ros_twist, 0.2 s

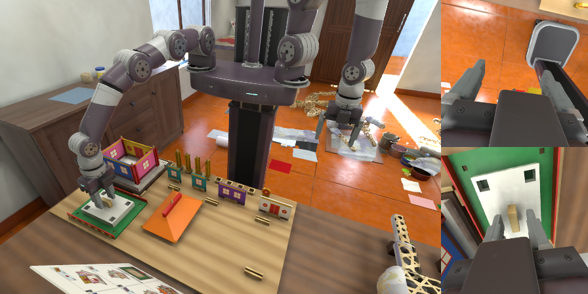R 589 -286 798, 4 0 -100, 100 1 4, 40. L 165 375 983, 1 1 -100, 0 -100 -1, 94. Base. Camera 893 280 1384, -75 -33 -58, -41 91 1

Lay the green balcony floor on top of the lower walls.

right_twist: {linear: {x: 0.000, y: 0.002, z: -0.035}, angular: {x: 0.00, y: 0.00, z: 0.00}}
right_gripper: {position: 0.040}
left_twist: {linear: {x: 0.000, y: 0.000, z: 0.000}, angular: {x: 0.00, y: 0.00, z: 0.00}}
left_gripper: {position: 0.094}
cmd_vel: {linear: {x: 0.000, y: 0.000}, angular: {z: 0.00}}
